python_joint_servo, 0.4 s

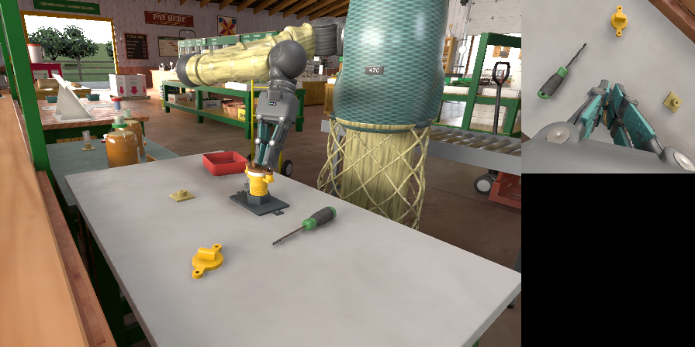R joints 71 43 102 115 -126 -87 70, 745 -114 128, 41 0 -91, -1 -100 0, 9. Torso joints 702. Camera 1374 209 331, -84 -45 -32, -48 88 2
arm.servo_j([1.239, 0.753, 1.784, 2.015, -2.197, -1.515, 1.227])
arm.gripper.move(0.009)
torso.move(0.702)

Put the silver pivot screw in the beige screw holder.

arm.servo_j([1.252, 0.753, 1.797, 2.020, -2.178, -1.533, 1.226])
arm.gripper.move(0.006)
